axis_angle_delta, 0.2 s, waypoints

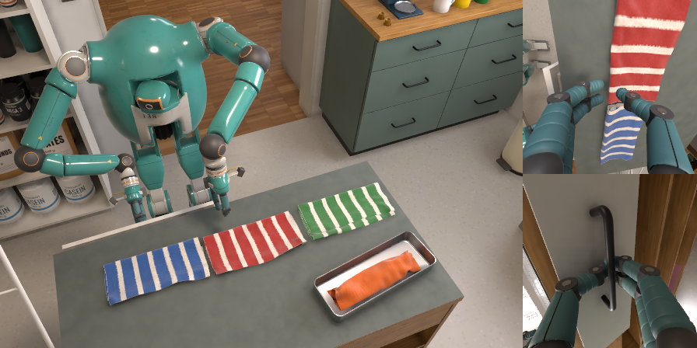R 417 -172 768, 84 0 -54, -54 0 -84, 0, tips 0 -4 142, 12 1 144, -12 0 144. L 583 85 965, 17 1 -99, 98 4 17, 17, tips 0 18 145, 12 -16 147, -12 -16 147. Base. Camera 1421 -90 2101, -62 22 -76, 34 94 -1

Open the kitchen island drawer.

right position: -0.7 0.1 0.0; rotation: -0.31 0.18 -0.93 0.1; thumb: 0.0 1.8 -1.1; index: 0.0 -1.2 -0.6; middle: 0.0 -1.5 -0.8
left position: 0.0 0.0 0.0; gripper: 1.6; thumb: 0.0 0.0 0.0; index: 0.0 0.0 0.0; middle: 0.0 0.0 -0.1
base: 0.0 0.0 0.0
